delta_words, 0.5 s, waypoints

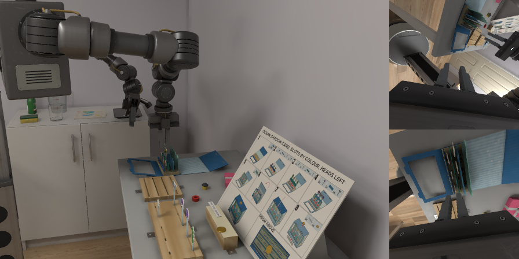R -111 484 1345, 0 100 1, 96 0 27, 13. L -269 463 1576, 10 56 -82, 32 -80 -50, 24. Base. Camera 602, 0 30 95, 100 -1 0

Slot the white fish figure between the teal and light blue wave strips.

R right 5 up 6 near 195 tipaway 0 L right 0 tipaway 0 B500500500
